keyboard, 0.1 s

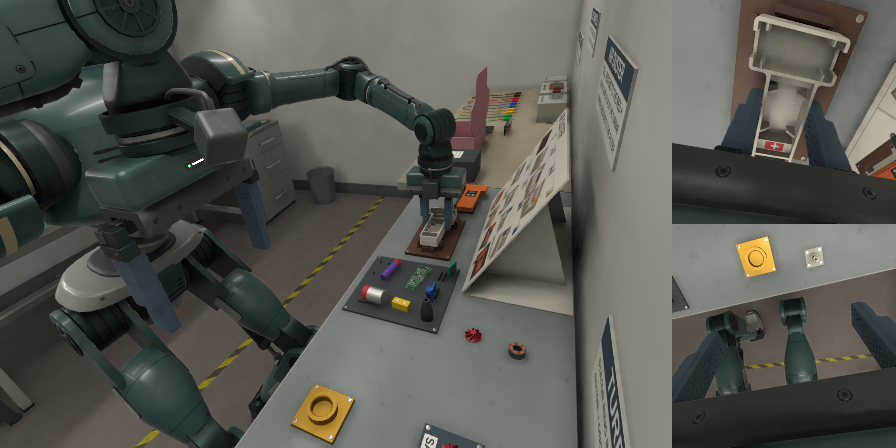R -138 178 265, 0 100 0, -48 0 -88, 110. L 158 406 683, -1 100 0, 88 0 -48, 36. Base. Camera 445, -8 48 87, 99 16 0

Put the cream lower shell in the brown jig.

L> f2 x5
